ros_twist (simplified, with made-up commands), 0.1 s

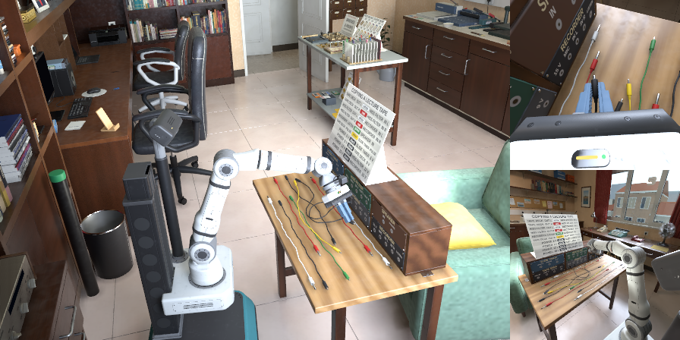R 648 -124 853, 37 -53 -76, -82 -58 0, 10. Camera 257 -1567 1862, 3 88 -47, 100 -7 -7

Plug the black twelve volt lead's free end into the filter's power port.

twist: {linear: {x: 0.009, y: 0.104, z: 0.020}, angular: {x: 0.00, y: -0.01, z: 0.71}}
gripper: {position: 0.000}
